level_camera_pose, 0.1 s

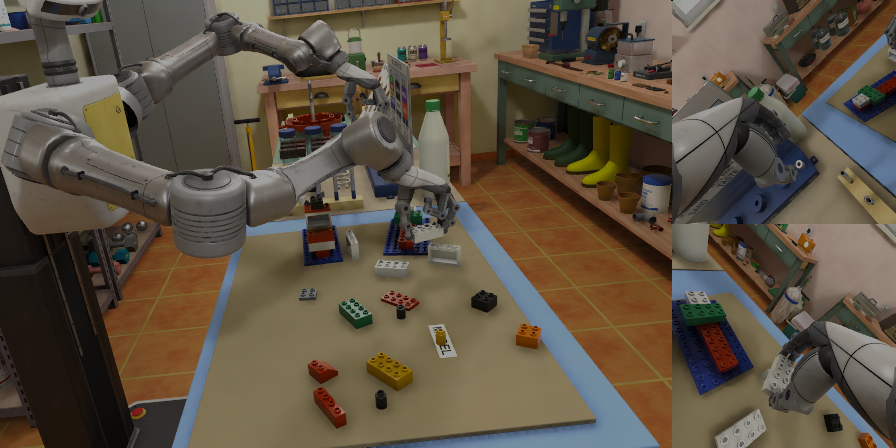R 137 431 1007, 0 100 0, 94 0 34, 58, tips 13 14 134, 26 88 135, 7 88 135, -11 45 61. L 51 292 1445, 0 100 0, -99 0 17, 44, tips 14 -21 134, 26 -81 135, 7 -81 135, -11 -44 71. Base. Camera 520, -4 37 93, 100 9 0
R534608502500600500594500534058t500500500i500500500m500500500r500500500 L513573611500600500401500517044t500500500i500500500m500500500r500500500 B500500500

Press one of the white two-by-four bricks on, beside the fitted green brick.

R532607514500600500599500516042t502530494i498486498m499484496 Lt500501500i500499500r500500499
